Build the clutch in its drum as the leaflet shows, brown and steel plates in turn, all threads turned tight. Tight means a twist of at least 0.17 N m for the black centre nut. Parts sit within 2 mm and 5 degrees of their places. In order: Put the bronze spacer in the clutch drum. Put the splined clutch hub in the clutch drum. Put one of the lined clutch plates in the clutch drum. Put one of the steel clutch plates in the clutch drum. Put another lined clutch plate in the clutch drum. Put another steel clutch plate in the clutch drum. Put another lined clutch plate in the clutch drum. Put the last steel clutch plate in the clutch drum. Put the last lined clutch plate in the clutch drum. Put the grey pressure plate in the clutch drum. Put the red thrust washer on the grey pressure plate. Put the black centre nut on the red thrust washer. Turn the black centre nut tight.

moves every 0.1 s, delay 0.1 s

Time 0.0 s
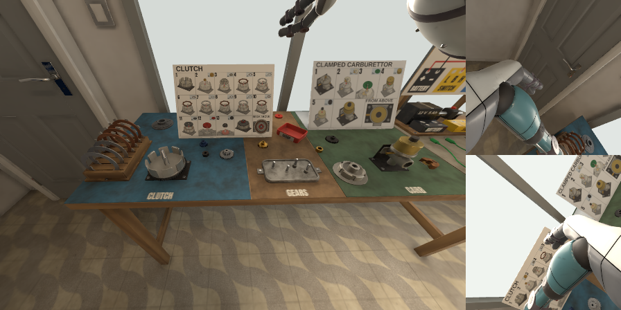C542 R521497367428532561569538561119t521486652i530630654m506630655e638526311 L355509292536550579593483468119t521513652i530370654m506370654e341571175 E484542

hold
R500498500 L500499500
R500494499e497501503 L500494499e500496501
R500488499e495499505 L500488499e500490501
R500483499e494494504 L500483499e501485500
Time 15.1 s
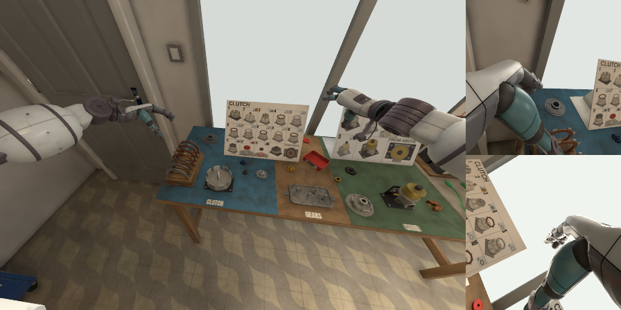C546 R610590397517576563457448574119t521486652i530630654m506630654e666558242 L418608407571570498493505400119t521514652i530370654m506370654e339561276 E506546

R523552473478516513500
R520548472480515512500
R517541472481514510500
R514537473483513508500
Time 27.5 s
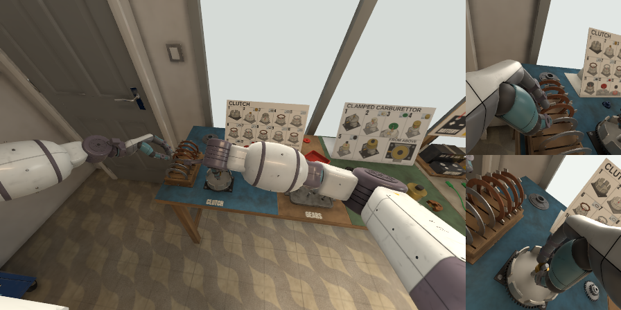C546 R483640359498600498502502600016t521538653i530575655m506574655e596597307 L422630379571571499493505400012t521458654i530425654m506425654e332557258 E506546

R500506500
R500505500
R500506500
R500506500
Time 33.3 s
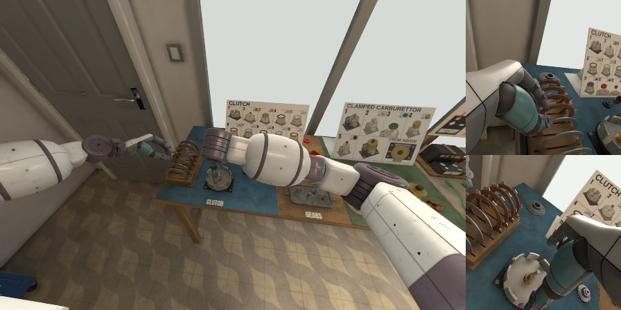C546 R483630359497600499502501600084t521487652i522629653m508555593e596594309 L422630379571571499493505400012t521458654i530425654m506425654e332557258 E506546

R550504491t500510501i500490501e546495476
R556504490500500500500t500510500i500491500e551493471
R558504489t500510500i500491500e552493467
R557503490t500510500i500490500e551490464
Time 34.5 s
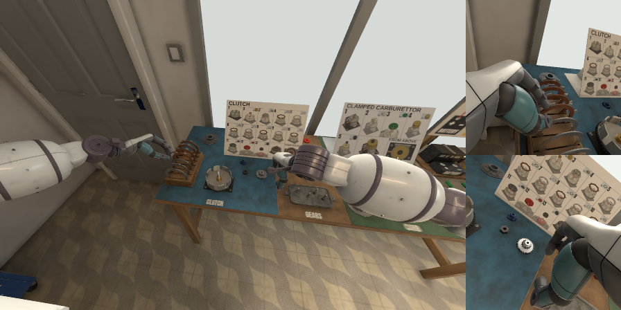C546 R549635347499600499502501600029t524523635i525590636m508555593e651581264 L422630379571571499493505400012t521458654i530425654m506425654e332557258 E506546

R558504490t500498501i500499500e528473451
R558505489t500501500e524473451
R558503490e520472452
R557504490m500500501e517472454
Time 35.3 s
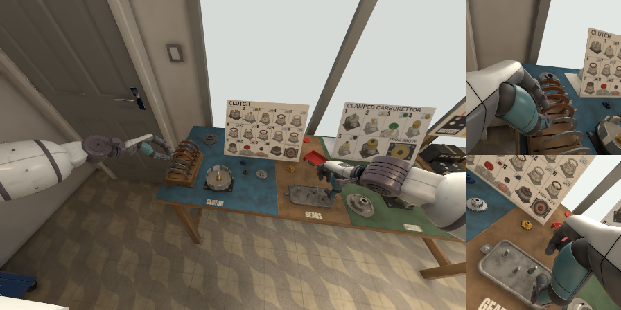C546 R597638339499600499502501600025t524527634i525590635m508555593e669558225 L422629379571571499493505400012t521458654i530425654m506425654e332557258 E506546

R557504490
R557503490
R558504489
R556507490501500500500
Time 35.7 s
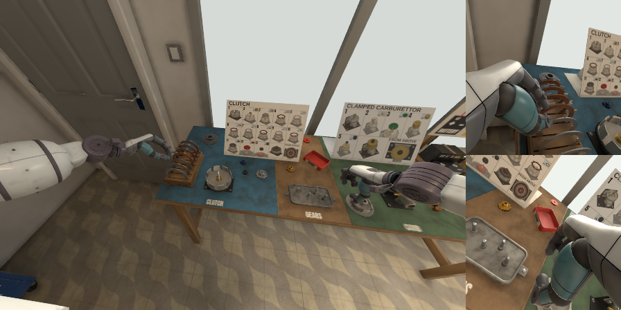C546 R620640335500600499503501600025t524527634i525590635m508555593e671549211 L422630379571571499493505400012t521458654i530425654m506425654e332557258 E506546

R550514491
R538520494
R520523497
R506520499
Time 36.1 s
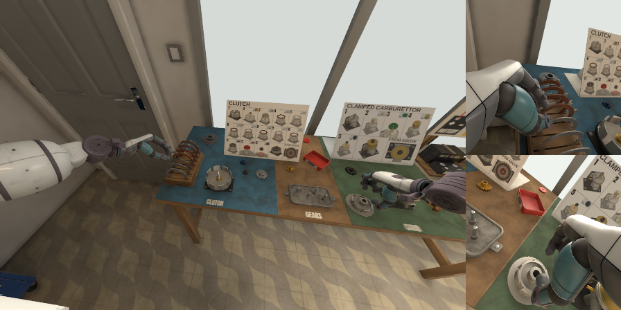C546 R641645331499600500502500600025t524527634i525590635m508555593e671544205 L422630379571571499493505400012t521458654i530425654m506425654e332557258 E506546

R499511500500500499500
R499502500
hold
hold
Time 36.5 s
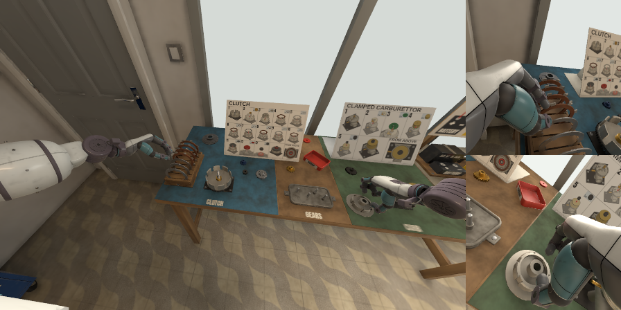C546 R642651331500600500502500600025t524527634i525590635m508555593e671545205 L422630379571571499493505400012t521458654i530425654m506425654e332557258 E506546

R499501500
R498503500
R498505499
R497505499500501500500
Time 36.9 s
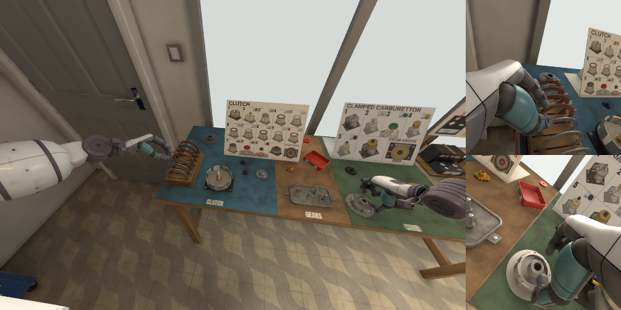C546 R642651331500600500503500600025t524527634i525590635m508555593e671545206 L422630379571571499493505400012t521458654i530425654m506425654e332557258 E506546

R497505499
R498505499
R499505499
R500505500
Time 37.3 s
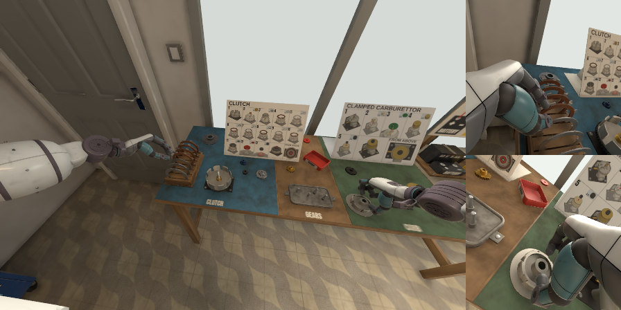C546 R641653330500600500503500600025t524527634i525590635m508555593e671546206 L422630379571571499493505400012t521458654i530425654m506425654e332557258 E506546

R500506500
R500506500
R500506500
R501505500
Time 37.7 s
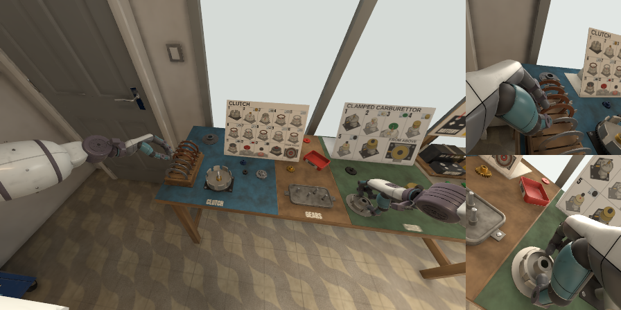C546 R641656330500600500503500600025t524527634i525590635m508555593e671547207 L422630379571571499493505400012t521458654i530425654m506425654e332557258 E506546

R501505500
R500506499
R500500500
hold
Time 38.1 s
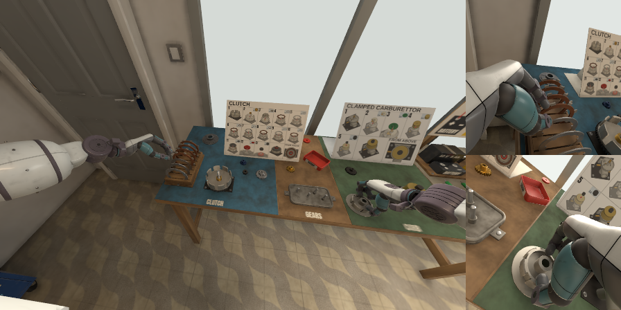C546 R641657330500600500503500600025t524527633i525589635m508555593e671548208 L422630379571571499493505400012t521458654i530425654m506425654e332557258 E506546

R500500500
hold
hold
hold
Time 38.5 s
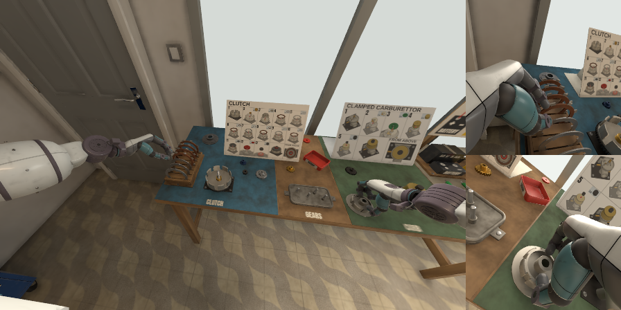C546 R641656330500600500503500600025t524527633i525589635m508555593e671547207 L422630379571571499493505400012t521458654i530425654m506425654e332557258 E506546

Rt500502500i500498500
Rt500505500i500495500
hold
Ri500495500
Rt500502500i500495500
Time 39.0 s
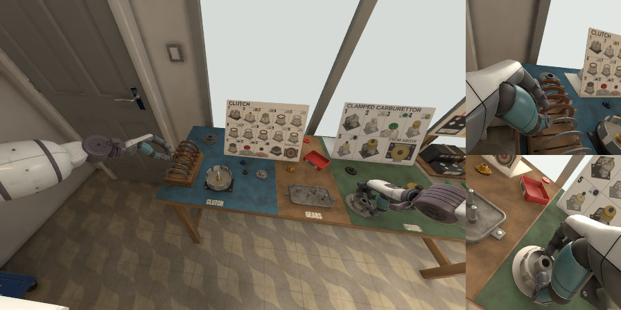C546 R641657330500600500503500600019t524531633i525585635m508555593e671547207 L422630379571571499493505400012t521458654i530425654m506425654e332557258 E506546

Ri500495500
Rt500502500i500495500
Rt500503500i500501500
Rt500499499i500499499
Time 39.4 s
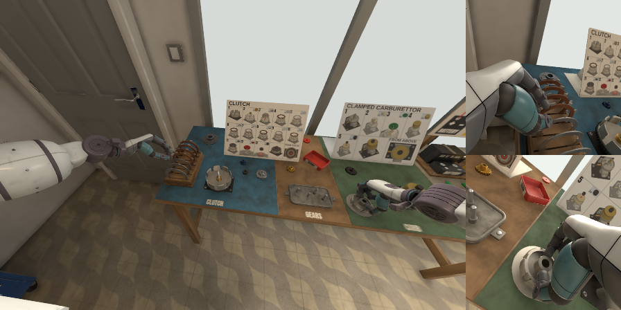C546 R641657330500600500503500600014t524533634i526580636m508555593e671547207 L422630379571571499493505400012t521458654i530425654m506425654e332557258 E506546

Rt501506497i502492496m500500497
Rt502513494i503485493m500499496
Rt502518493i503482492m500499496
Rm500500496
Rt502518493i503482492m500500496
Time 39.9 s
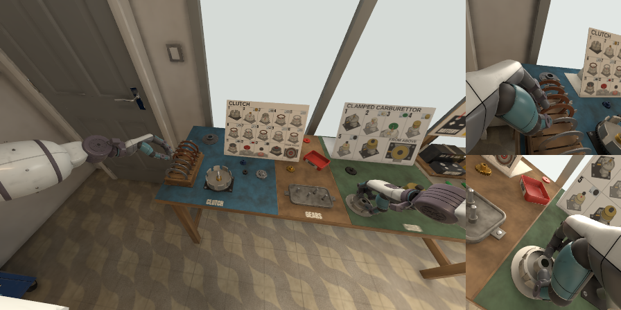C546 R641657330500600500503500600011t524535632i526578634m508554590e671547207 L422630379571571499493505400012t521458654i530425654m506425654e332557258 E506546

Rm500500496
Rm500500496
Rm500500496
R500497500
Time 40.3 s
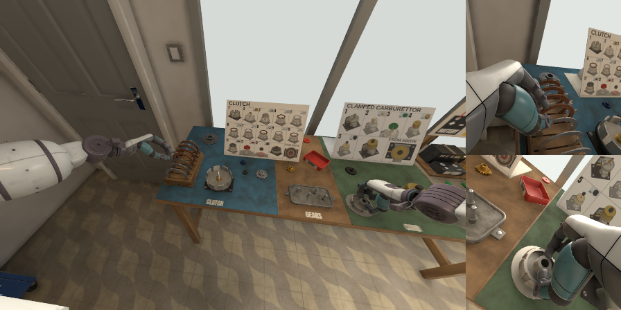C546 R641657330500600500503500600010t524535633i526578635m508554584e671547207 L422630379571571499493505400012t521458654i530425654m506425654e332557258 E506546

R500486500m501500497
R496475501
R482469503m500501498
R466470506
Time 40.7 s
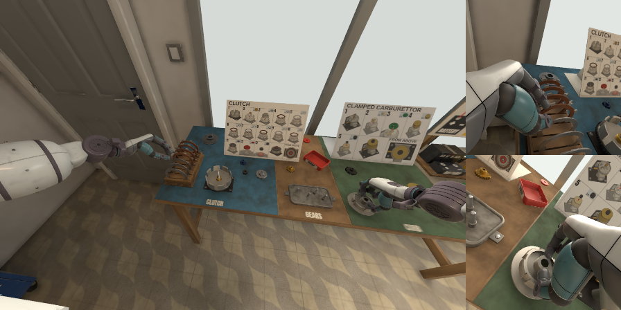C546 R640651330500600500503500600010t524536633i526578635m509554580e670545206 L422630379571571499493505400012t521458654i530425654m506425654e332557258 E506546

R453477509500501500500
R446486511
R442491511
R442490511499501500500
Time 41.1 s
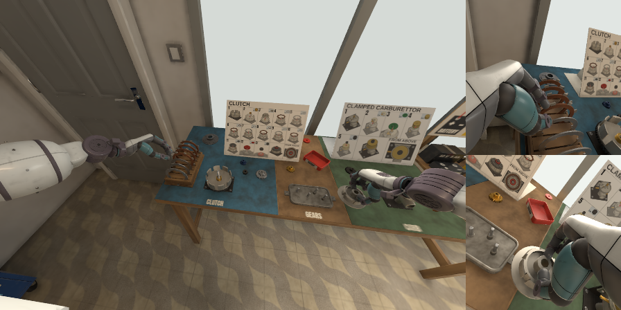C546 R623642333500600500504500600011t524536633i526578635m509555580e671548210 L422630379571571499493505400012t521458654i530425654m506425654e332557258 E506546

R443489511
R443489511e495523536
R443490511
R442490511500501500500
